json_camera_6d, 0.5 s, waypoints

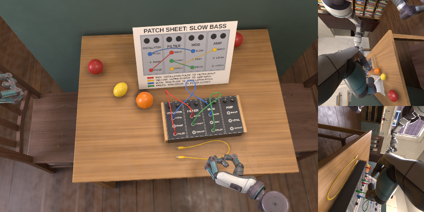R 233 186 1025, -10 -70 71, -99 7 -7, 12, tips 24 35 133, 26 81 136, 9 55 93. L -515 -76 995, 60 -23 77, -63 -73 27, 12, tips 24 -35 133, 26 -81 135, 9 -55 93. Base. Camera 1154, 0 -35 -94
{"right": {"position": [0.233, 0.186, 1.025], "rotation": [0.000, 0.713, 0.701, -0.994, 0.074, -0.075], "gripper": 0.012, "thumb": [0.024, 0.035, 0.133], "index": [0.026, 0.081, 0.136], "middle": [0.009, 0.055, 0.093]}, "left": {"position": [-0.515, -0.076, 0.995], "rotation": [-0.499, 0.647, 0.577, -0.628, -0.728, 0.274], "gripper": 0.012, "thumb": [0.024, -0.035, 0.133], "index": [0.026, -0.081, 0.135], "middle": [0.009, -0.055, 0.093]}, "base": [0.000, 0.000, 0.000]}

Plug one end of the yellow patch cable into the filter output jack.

{"right": {"position": [0.210, 0.192, 1.042], "rotation": [-0.079, 0.744, 0.664, -0.992, 0.006, -0.125], "gripper": 0.012, "thumb": [0.024, 0.036, 0.133], "index": [0.025, 0.081, 0.135], "middle": [0.009, 0.055, 0.093]}, "left": {"position": [-0.514, -0.076, 0.995], "rotation": [-0.499, 0.647, 0.577, -0.628, -0.728, 0.273], "gripper": 0.012, "thumb": [0.024, -0.035, 0.133], "index": [0.026, -0.081, 0.135], "middle": [0.009, -0.055, 0.093]}, "base": [0.000, 0.000, 0.000]}
